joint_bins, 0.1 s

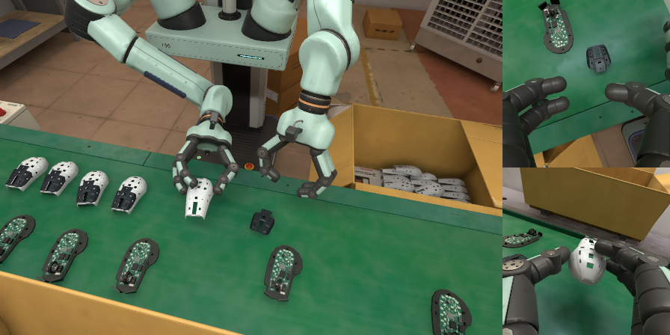R joints 1 88 36 99 30 -101 54, 733 146 85, 98 20 -9, 21 -96 19, 42, tips 0 -34 176, 15 21 175, -15 39 178. L joints -13 42 -36 101 34 25 15, 696 333 91, 39 -9 -92, -31 -95 -4, 48, tips 0 36 159, 15 -35 161, -15 -35 161. Torso joints 466. Camera 1076 321 582, -64 -12 -76, -22 98 2

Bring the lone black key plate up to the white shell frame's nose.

131 126 129 135 126 122 130 45 128 128 128 128 128 128 128 128 128 121 142 117 112 118 149 142 81 128 128 128 128 128 128 128 128 128 128
